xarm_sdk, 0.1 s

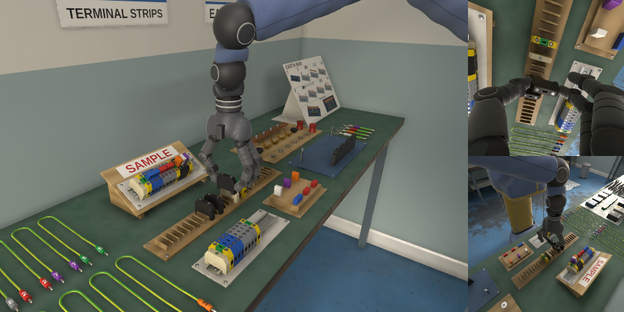R 681 -214 91, 0 0 -100, -96 -29 0, 57, tips 0 -38 177, 15 50 178, -15 34 178. Camera 203 308 473, 60 -68 -41, -75 -66 1
arm.set_servo_cartesian([680.5, -214.2, 91.0, -180.0, 0.1, -73.2])
arm.set_gripper_position(318)
arm.move_thumb(0.0, -37.5, 176.6)
arm.move_index(15.2, 50.4, 178.1)
arm.move_middle(-15.2, 33.6, 178.5)

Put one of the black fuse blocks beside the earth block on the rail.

arm.set_servo_cartesian([639.1, -203.0, 94.9, -180.2, 0.1, -73.2])
arm.set_gripper_position(235)
arm.move_thumb(0.0, -23.9, 173.7)
arm.move_index(15.2, 50.7, 178.1)
arm.move_middle(-15.2, 11.9, 172.6)
